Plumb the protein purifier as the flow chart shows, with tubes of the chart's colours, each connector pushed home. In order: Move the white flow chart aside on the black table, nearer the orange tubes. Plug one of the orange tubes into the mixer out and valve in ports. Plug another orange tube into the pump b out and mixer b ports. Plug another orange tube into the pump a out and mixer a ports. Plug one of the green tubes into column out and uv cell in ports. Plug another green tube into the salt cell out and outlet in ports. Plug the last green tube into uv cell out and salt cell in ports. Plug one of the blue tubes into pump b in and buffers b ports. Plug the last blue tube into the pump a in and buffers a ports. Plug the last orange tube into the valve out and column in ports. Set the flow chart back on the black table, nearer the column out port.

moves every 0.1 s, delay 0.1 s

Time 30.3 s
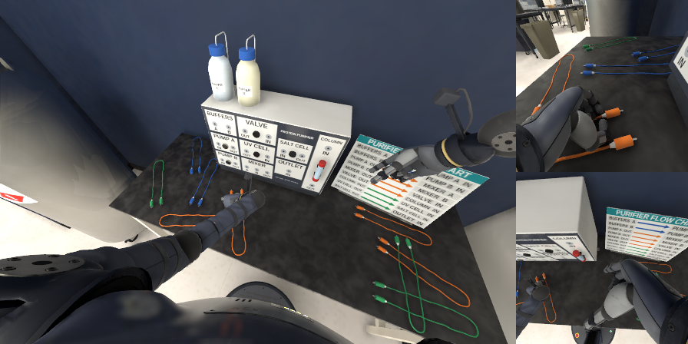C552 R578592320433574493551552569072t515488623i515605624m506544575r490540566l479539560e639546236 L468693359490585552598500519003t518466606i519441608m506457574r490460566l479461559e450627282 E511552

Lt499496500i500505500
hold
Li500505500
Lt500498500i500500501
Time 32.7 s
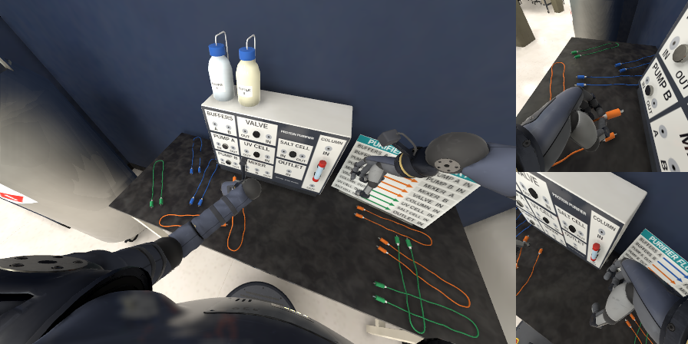C552 R568611320473594481505521598030t516515609i516576608m506544575r490540566l479539560e637548249 L476661362520576562597477497000t518463606i519447608m506456565r490458558l479459552e435629276 E511552

R469540496518463482500t500503499i500497500 L519442508511516483500t500492496i501507496l500499499e480496500
R468540495519464482500t500500499i500499499 L515441506511516484500i501508495m500500499r500499499e481495503
R468539493520465482500t501504499i501495499m500500498r500500498l500500499 L514440503510515485500e482494505
R467539493521466481500t500501500i500499500m500500499r500499500l500499500 L513440501509514485500t501492496e486493507
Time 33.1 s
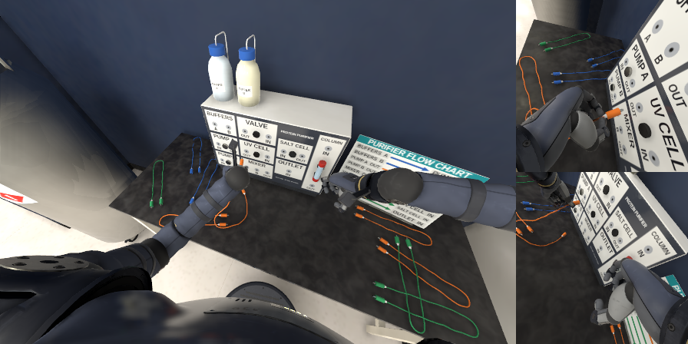C552 R556628318506600501455502589024t516519606i517573607m506544574r490540566l479539560e632555261 L485635365551556565585457470000t518463606i519447608m506455563r490457556l478458551e427626277 E511552

R467540493522467480500t500503499i501496499m500500499r500500499l500500499 L513439499509514485500e489492508
R466541492522467480500t500499500i500501500m500500501r500500501l501500500 L513440497509514486500e491492510
R465542493522467479500t500501500 L514440495508513487500e495492513
R463544493522468478500t500500501l500500501 L515441494508513487500e500492515
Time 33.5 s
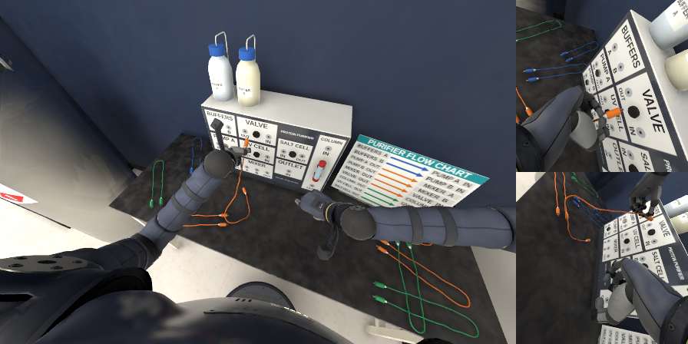C552 R542645316524589539417498556021t516522606i517570607m506544574r490540566l479539559e622571274 L492608364573535558567447448000t518463606i519447608m506455563r490457556l478458551e423623282 E511552

R462547493522469478500 L518443491507513487500e503493516
R463546494520472479500e462547515 L521445489507513487500e507493517
R466541495517476481500e468547502 L523448487507512487500t500493496i501507496e511493516
R472535496513482486500e473538499 L524452486506511488500t500492496
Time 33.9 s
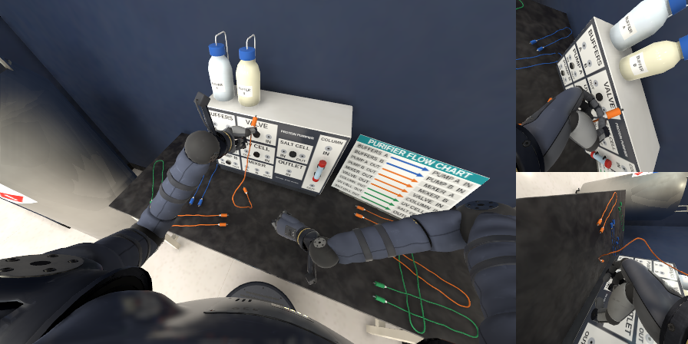C552 R526664315524563574403516517021t516522607i517572607m506544574r490540566l478539560e606590281 L501583360588514546545442432000t518463606i519447608m506455563r490457556l478458551e427620289 E511552

R480526498507491493500e478525500 L526456484506511489500t500493496
R487516500 L527461484506511489500t500494497i501506497
R494507500 L527465484505510489500t500496498i501504498
R498502500 L528469483505510489500m500500501
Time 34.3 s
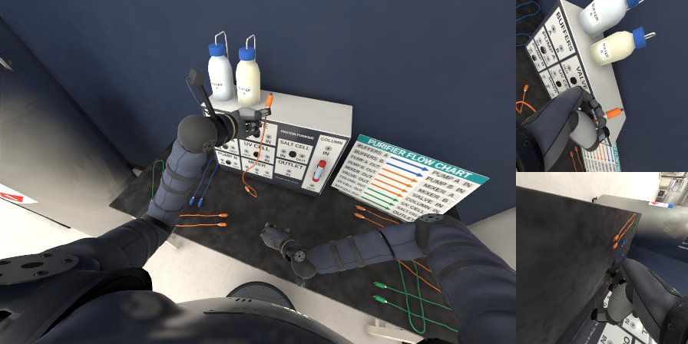C552 R518673314520554582403525507021t516522607i517572607m506544574r490540566l478539560e599598281 L512564353595495531523443421000t518463606i519447608m506455563r490457556l478458551e435618295 E511552

L529471481505510489500r500500501l500501501e516497507
L529474480505510489500t500496498m500500502r500501501e513497506
L528476479505511488500e511498504
L521479481506512486500e503502498
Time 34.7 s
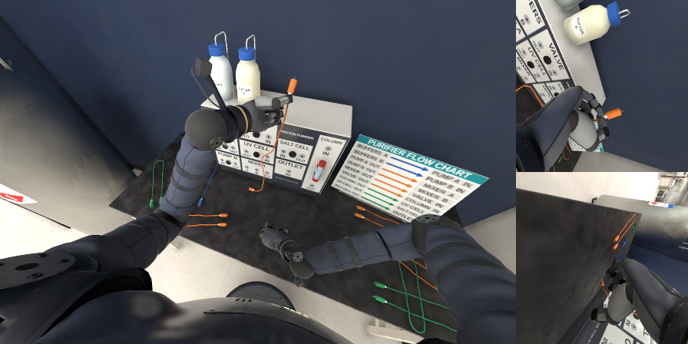C552 R518674314520554582403524508021t516522607i517572607m506544574r490540566l478539560e599598281 L524551344596478516502447415000t518463606i519447608m506455564r490458557l478459552e441617298 E511552

L503482485507515483500e485506490
L482487492507515483500t501495498i501505497e467507485
L464493502505510486500t501494497i501506496m500500499r500499499e454501486
L457497509503506491500t501493497i501507496m500500498l500499499e449495488
